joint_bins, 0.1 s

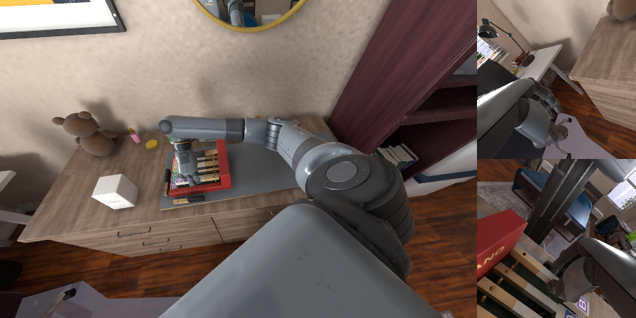R joints 51 41 -53 89 101 -100 -100, 482 -138 90, -2 1 -100, -90 44 2, 7, tips 17 35 123, 25 59 124, 6 58 125, -14 43 56. L joints -36 72 17 127 40 -58 56, 438 454 176, 2 -1 -100, -90 -43 -1, 23, tips 17 -27 124, 25 -67 125, 6 -67 125, -14 -68 121. Torso joints 699. Base. Head -38 52. Camera 109 -81 649, 49 -36 -79, -61 -79 -2

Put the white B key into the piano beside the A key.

129 126 128 124 130 125 123 0 128 128 128 128 128 128 128 128 128 128 128 128 128 128 128 128 128 128 128 62 128 128 128 128 128 128 128 128 128 128 128 128 128 128 128 128 128 128
